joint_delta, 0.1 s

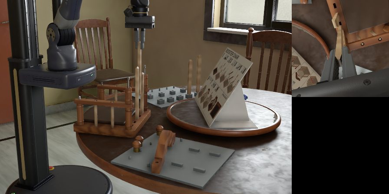R joints 17 35 68 0 77 -115, 542 -147 329, 0 0 -100, -99 -14 0, 9. Torso joints 546. Base. Camera 1131 -1525 535, -36 89 -27, 93 38 1

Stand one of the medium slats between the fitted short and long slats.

R499525543500430501491 B500500500
